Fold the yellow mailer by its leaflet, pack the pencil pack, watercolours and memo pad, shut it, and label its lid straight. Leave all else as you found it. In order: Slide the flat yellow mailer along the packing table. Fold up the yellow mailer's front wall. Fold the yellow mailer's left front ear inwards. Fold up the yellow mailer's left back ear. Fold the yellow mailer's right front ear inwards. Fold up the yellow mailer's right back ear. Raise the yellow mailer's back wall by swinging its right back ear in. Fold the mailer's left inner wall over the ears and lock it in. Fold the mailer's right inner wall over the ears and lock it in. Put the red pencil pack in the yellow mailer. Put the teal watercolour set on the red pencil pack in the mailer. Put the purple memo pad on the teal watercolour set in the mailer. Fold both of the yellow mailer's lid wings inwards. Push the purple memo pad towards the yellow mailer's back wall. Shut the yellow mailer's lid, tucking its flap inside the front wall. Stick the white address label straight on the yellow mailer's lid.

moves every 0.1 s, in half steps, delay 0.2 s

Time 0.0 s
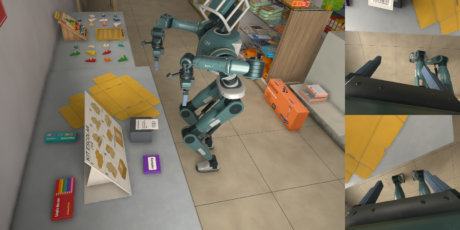C541 R490710609500600500496500600110e502665683 L529702516501600500496500600110e600639492

hold
R494500506
R487500514
R474500531
R463500547
R450500561
R440500572
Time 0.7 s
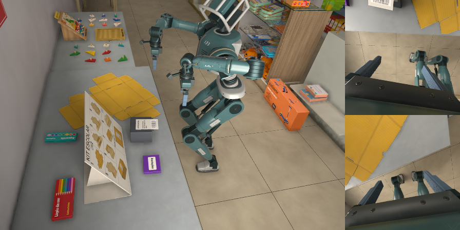C541 R485710614499600500495500600110e502665686 L530702516501600500496500600110e600639492

R440500572502500499500
R447500563
R458500547
R471500533
R485500518
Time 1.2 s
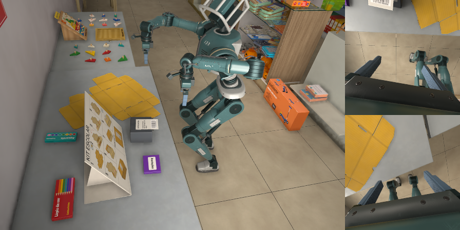C541 R470710631500600500495500600110e504666697 L529702516501600500496500600110e600639492

R495500507500502500500
hold
R500500500
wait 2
L498502501503500501500
L496508505505498501500e499518491
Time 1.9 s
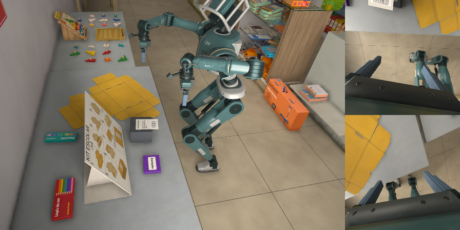C541 R467710634500600500496500600110e505666699 L529702516501600500496500600110e600639492

L492512507511496503500e498534485
L490516510514496504500e495546480
L485520518516498504500e491552477
L480524525521498504500e481564476
L472526532523500503500e473574474
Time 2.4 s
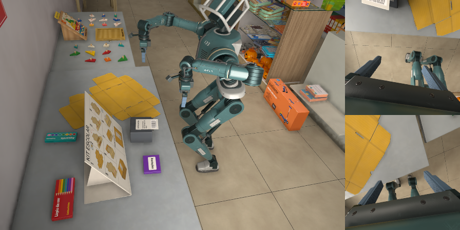C541 R467710634500600500496500600110e505666699 L528705518498600509494491599110e599645489

L468528541523502503500e462572478
L464526553522506501500e450574481
L461524564522510501500e437576483
L457520573521514500500
L455512582516516500500e409560499
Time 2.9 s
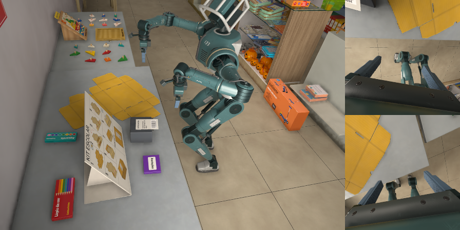C541 R467710634500600500496500600110e505666699 L519712529496596529497471596110e591664483

Re502498499 L459508589509520499500e402546511
L461502592504522500500e392530521
L464498593498524501500e392512525
L471496589494526501500e392494537
L474490582488526503500e399480540
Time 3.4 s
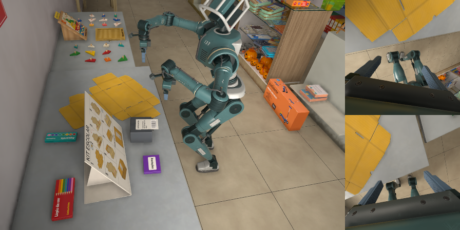C541 R467710634500600500496500600110e505666699 L508714552504592539513461591110e566678484

L479490575484524505500e405468548
Re501502502 L483492566481520507500e418460550
L485490555477518509500e429450553
L488490544477516509500e441452550
L490490534477514509500e454452545
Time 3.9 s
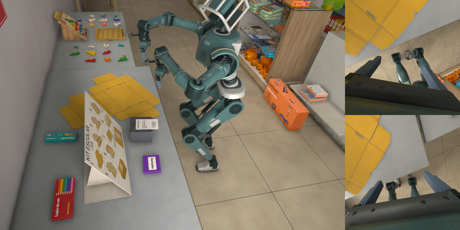C541 R467710634500600500496500600110e505666699 L502712572507597524535475591110e539672495

L490492527480510509500e466452541
L491494521482508508500e473460537
L494494513485506506500e480468530
L495496507490504503500e489476520
L498498504495502503500
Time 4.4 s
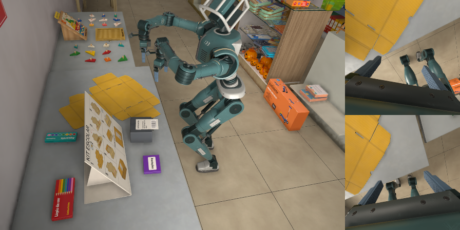C541 R467710634500600500496500600110e505666699 L499710580502600503545496589110e527660508

hold
hold
hold
hold
B501497503
B503492509
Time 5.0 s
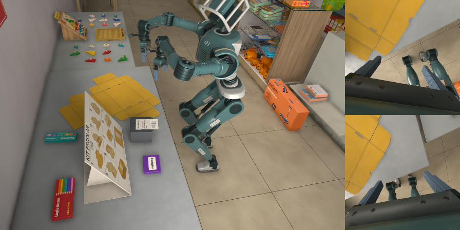C541 R467710634500600500496500600110e505666699 L498710580500600500547500588110e525656511

B506487516
B508482522
B509477527
B511473531
B513470535
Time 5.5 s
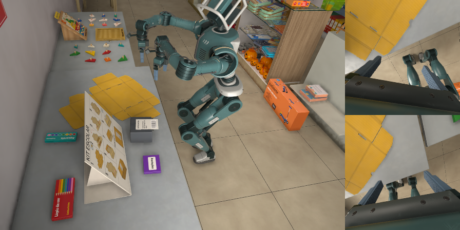C541 R464710633500600500491500600110e499666700 L497710581500600500542500591110e527656513

B514468538
B515466541
L500500500 B516464543
B516464543
B516464543
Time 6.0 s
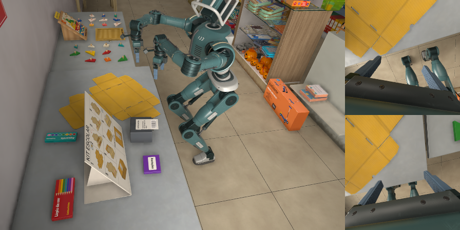C541 R454710632500600500477500597110e481666702 L495710585500600500529500596110e534656520

B515465542
B514466540
B513469537
B512472533
B511476529
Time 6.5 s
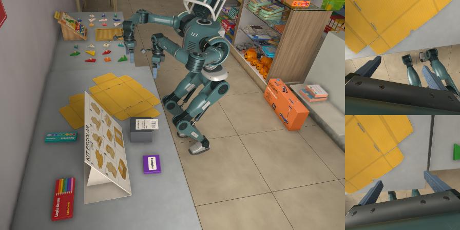C541 R444710628500600500462500593110e459666702 L491710588500600500513500599110e540656531

B509480524
B506485518
B504490512
B502495506
hold
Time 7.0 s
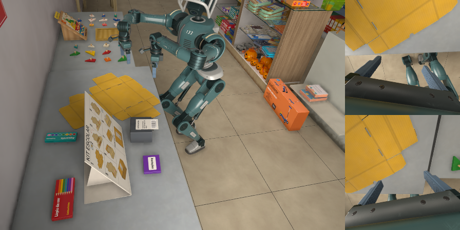C541 R438710625500600500454500589110e445666700 L489710590500600500504500600110e543656538

hold
R501502497 L500500500500500500460
R499514482500496500500 L500500500500500500460
R500528463500494500500 L500500500500500500460
R502546439500490500500 L500500500500500500460
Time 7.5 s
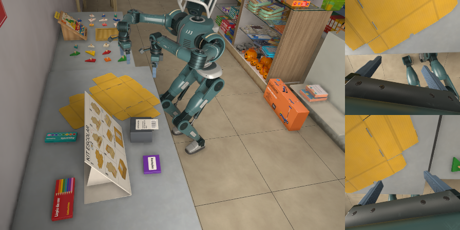C541 R438710624500600500453500588110e444666699 L489710590500600500504500600104e543656538

R502560423500486500500 L500500500500500500460
R502566416500484500500 L500500500500500500460
R501566414500484500500 L500500500500500500460
R501566414500486500500 L500500500500500500460
R503566417500486500500 L500500500500500500460
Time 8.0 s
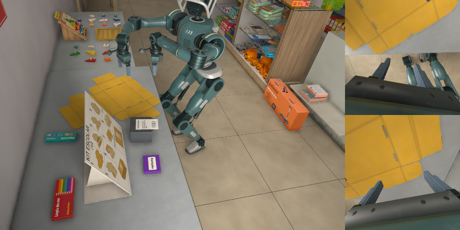C541 R438724606500600500443500582110e447672683 L489710590500600500504500600059e543656538

R503558433498488501500 L500500500500500500460
R501550453498492501500 L500500500500500500464
R499542475498496501500 L500500500
R499534491
R500526500
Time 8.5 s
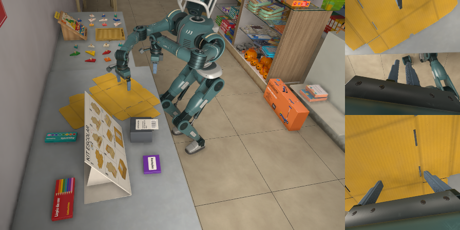C541 R438739589500600500435500576110e459680662 L489710590500600500504500600014e543656539

R500516500
R500516500
hold
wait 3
L496502498
hold
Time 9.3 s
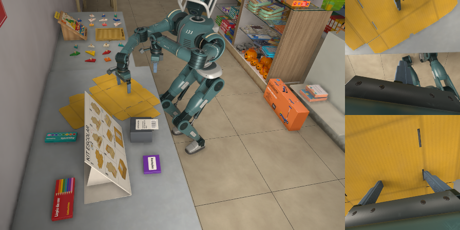C541 R438742588499600499435500576110e460682660 L489710590500600500504500600000e543656539

hold
hold
R501514509502502499500
R503512521502504499500
R508512537502508499500 L499500498
R510512550502512499500
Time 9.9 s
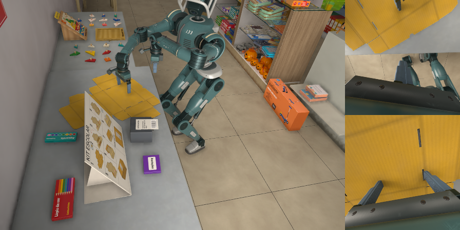C541 R438742588499600499435500576110e460682661 L489710590500600500504500600000e543656539

R511512556502514499500
R510510557503512498500
R510510557503512498500
R511510556502512499500
R511510556502512499500
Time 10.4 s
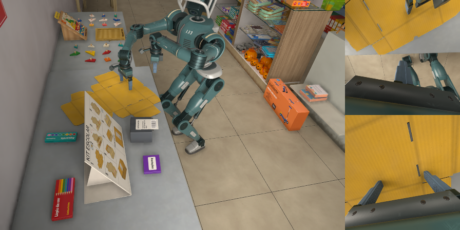C541 R441743599499600499442500581110e451682674 L489710589500600500504500600000e543656538

R511510556503514498500
R511510556503514498500
R510510557502512499500
R511510556502512499500
R512510553502512499500
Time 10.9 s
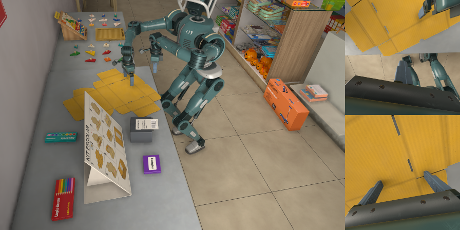C541 R443743612499600499451501587110e446682688 L489710589500600500504500600000e543656538

R511508547503512498500
R507508535
R503508521502504499500
hold
hold
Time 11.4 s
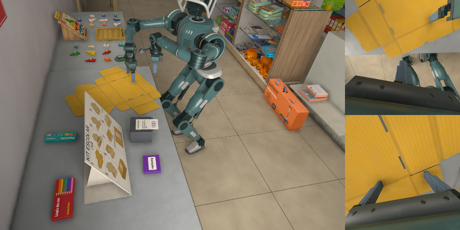C541 R446743623500600499459501591110e444682699 L489710589500600500504500600000e543656538

hold
R501500502
R497490495502498499500
R486484471502492499500
R476482447500486500500
R468488429500480500500
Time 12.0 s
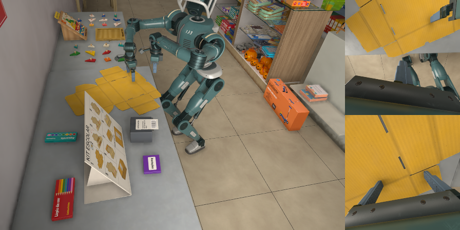C541 R445742623500600500458500591110e444681699 L489710590500600500504500600000e543656538

R462494418500476500500
R462498414500476500500
R462500414499476498500
R469504426499478498500
R477512444498484501500
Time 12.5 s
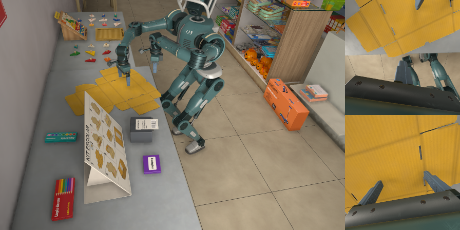C541 R436739602500600500442500581110e449680679 L489710589500600500504500600000e543656538

R486520469499490503500
R493524488
R496520498
R497516499
R498518501
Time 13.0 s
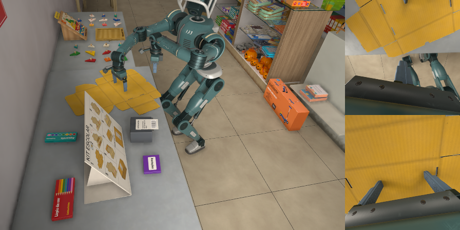C541 R432742592500600500433500574110e458681662 L489710590500600500504500600000e543656538

hold
hold
R498516508502504499500
R498514517502508499500
R498514533502514499500
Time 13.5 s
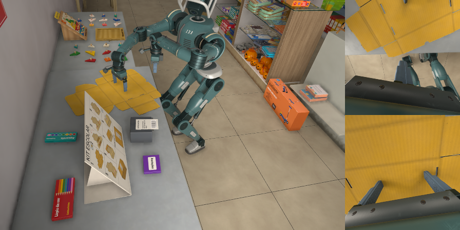C541 R432742592499600499433500574110e458682662 L489710590500600500504500600000e543656538

R499514547502518499500
R501514553502520499500
R501514553502520499500
R502512552503520498500
R501512550502520496500
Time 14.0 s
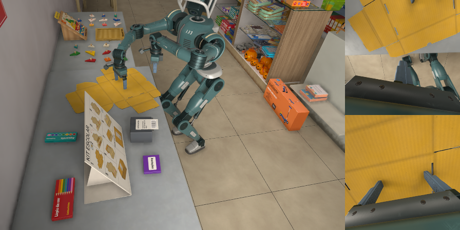C541 R432742600499600499442500582110e452682673 L489710589500600500504500600000e543656538

R502512543503516498500
R500512532502512499500
R500512521
hold
hold
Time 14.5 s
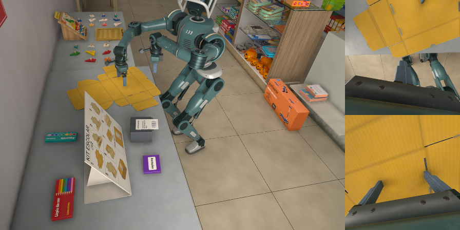C541 R432743609499600499453501588110e447682683 L489710589500600500504500600000e543656538

hold
R501514506 L496514514500512500500
R501518506 L495528531500526500500
R501522506 L492546551500544500500
R501528506 L490560563500556500500
R501530506 L490566571500562500500
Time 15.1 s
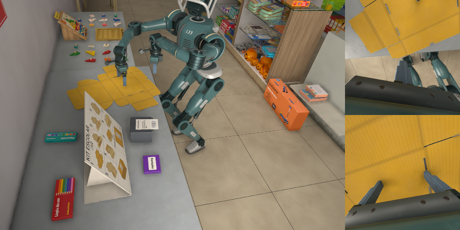C541 R432743610499600499453501589110e447682684 L488713593500600500513500599000e541658539

R501532506 L488568572500562500500
L488568572500562500500e441528541
L489566569500560500500
L490558554500548500500
L493552536502534499500
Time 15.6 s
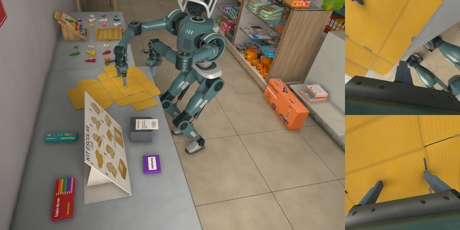C541 R432743610499600499453500589110e447682684 L486730611500600500563500577000e525666548

L495542519502518499500
L497534506
L497526499
L496518498
L497510499
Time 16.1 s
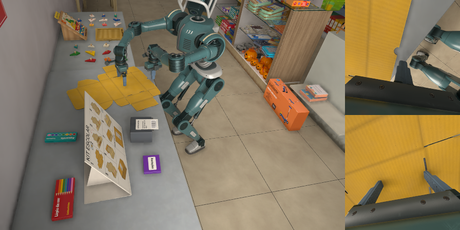C541 R432743610499600499453501589110e447682684 L485742620500600500582500557000e518673554

L499504498500500500500
hold
hold
R500536504 L492502493
R500538504 L485502490
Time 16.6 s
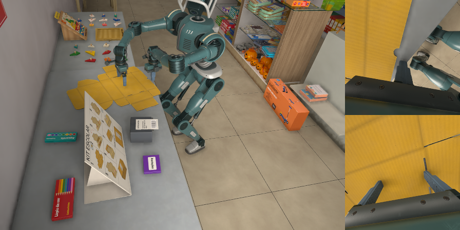C541 R432743610499600499453501589110e447682684 L485744620500600500582500557000e518674554

L485502490
R501540506 L489502493
hold
hold
L493502495
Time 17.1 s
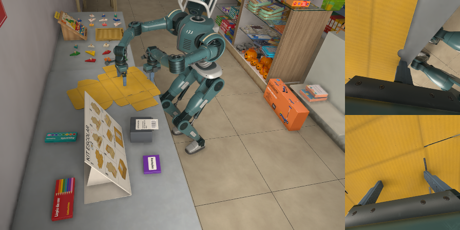C541 R432743610499600499453501589110e447682684 L483744618500600500582500557000e518674554

L490502494
hold
L490502494
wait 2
L491500496506498506500
L493498495511500512500
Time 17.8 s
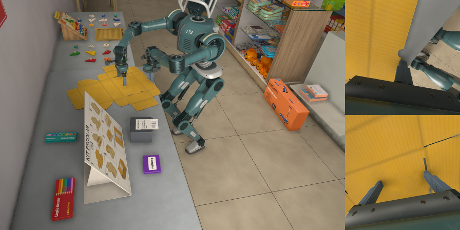C541 R432743610499600499453501589110e447682684 L483744618501600501582499557000e518675554

L493494495516500520500
L490492494519502528500
L489488493510504533500
L488484491499506535500e528486477
L486480492491506536500
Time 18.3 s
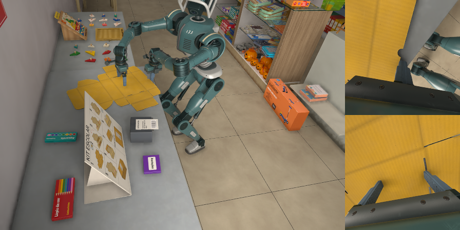C541 R432743610499600499454501589110e447682684 L483743618488598512583503556000e525676547

L483478491483504535500
L481476490478500534500
L477474488476498530500
R501540506 L473472486474494522500
L468474481476492514500
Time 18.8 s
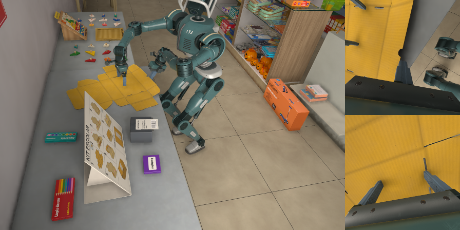C541 R432743610499600499454501589110e447682684 L481739617459591504580533550000e528674546

L463478473479490500500
L465484463483488487500
L473490453489488474500
L482494446499490466500
L485494439509494467500
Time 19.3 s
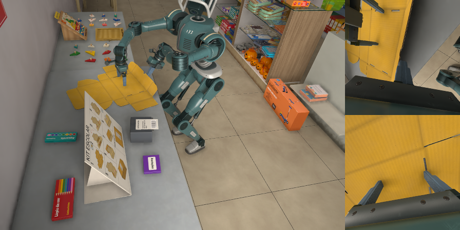C541 R432743610499600499454501589110e447682684 L475732612455588484575547546000e521668551

L483492436512498470500
L481498435514498469500
L478504439517498469500
L478514441516498472500
L476522447514498476500
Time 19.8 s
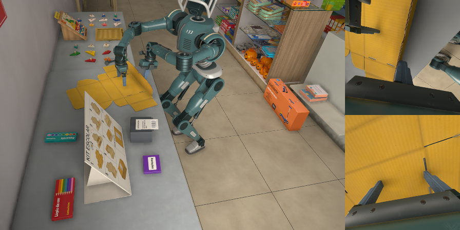C541 R432743609499600499455501589109e447682684 L472730599483598490583520551000e527666546

L473528458507498484500
L474530471
L484524484499500498500
L491514489
hold
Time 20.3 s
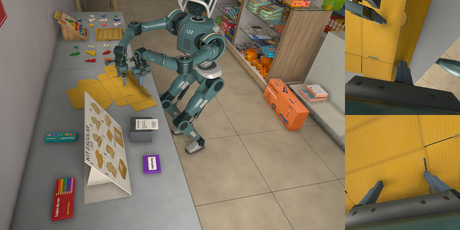C541 R432743609499600499455501589109e447682684 L466734588499600501585500553000e528671545

hold
L495510491
hold
hold
hold
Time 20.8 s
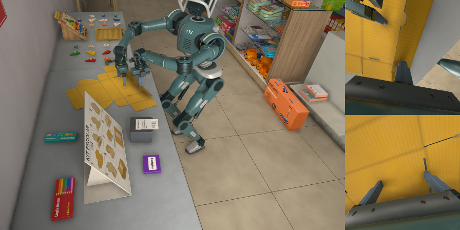C541 R432743609498600499455501589109e447682684 L466735588499600501585500553000e527671546

hold
L503498498e503490498
L514486504e507480496
L532476516494498506500
L547474526491500512500
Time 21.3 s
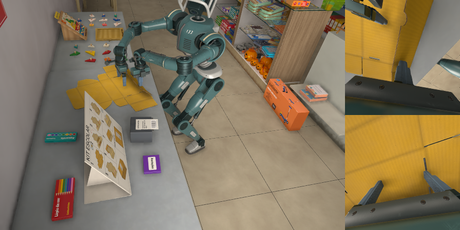C541 R432743609499600499455501589109e447682684 L466734588499600501585500553000e528670546

L556488532488500519500
L555504531487496526500
L548520511499482526500
L537530488513468522500
L527534463528456521500
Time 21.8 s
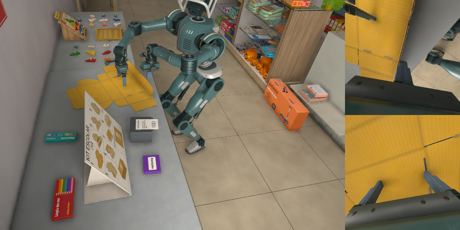C541 R432743609499600499455501589109e447682684 L479730595485599492583517553000e534666542

L522534450539448519500
L518534443542444517500
L514532444541446515500
L499524447535454512500e586516489
L483516450526462506500e548506495
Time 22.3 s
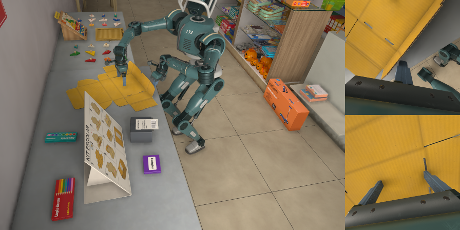C541 R432743609499600499455501589109e447682684 L487738586466594506550512586000e559675532

L464504461519468501500e504500500
L451494471514470496500
L443486485513470495500
L442486496513470495500
L442486511514470496500
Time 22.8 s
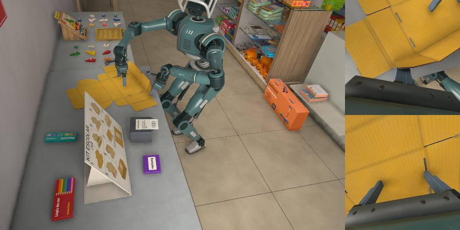C541 R432743609499600499455501589109e447682684 L482740575457589514516492598000e569677530

L445490520514470496500
L450494534514470496500
L458500543516470495500
L469504550516470495500e450504517
L480508553513470495500e454504517
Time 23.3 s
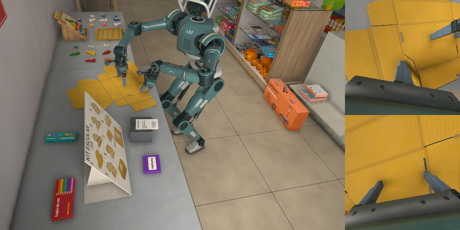C541 R432743609499600499455501589109e447682684 L468736578458590513487480597000e555678533

L493512555514472496500e466506513
L503516554514472496500e475512510
L506512543511478496500e483512507
L507510528508486498500
L503508512504492500500
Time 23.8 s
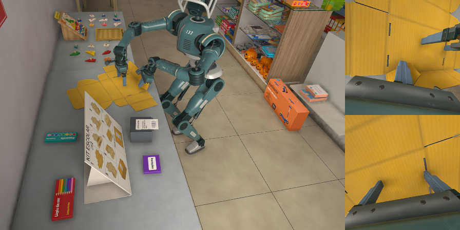C541 R432743609499600499455501589109e447682684 L465738592457590513461469587000e544680536

hold
hold
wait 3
L496504500
hold
L497504499
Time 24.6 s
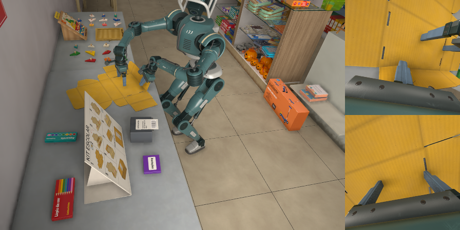C541 R432743609499600499455501589109e447682684 L466739596457589513455466582000e542682537

hold
hold
L491498480
L487494457501500497500
L493490432
L503492413498500497500
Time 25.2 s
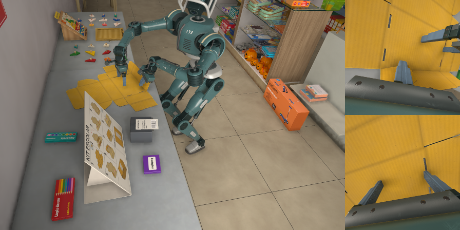C541 R432743609499600499455501589109e447682684 L465739594457589513455466582000e543681537

L498496404497500490500
L484502405493500481500
L467508408491500473500
L454510409490500467500e440482523
L450510409489500465500
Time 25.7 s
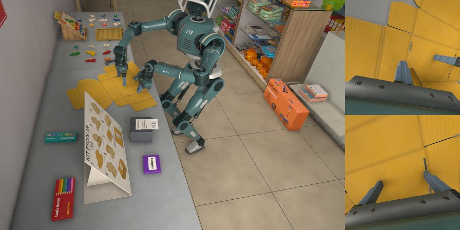C541 R432743609499600499455501589109e447682684 L463737570466594510452473583000e550679534

L449508412488500468500
L457514421489500469500
L464518433492500474500
L476526458494500485500
L489534481496500493500
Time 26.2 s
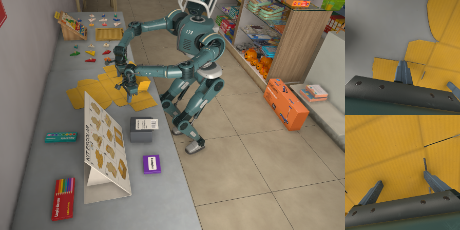C541 R432743609499600499455501589109e447682684 L452739548495600502447495585000e530676544

L496532493
L496524498
hold
L497510499
hold
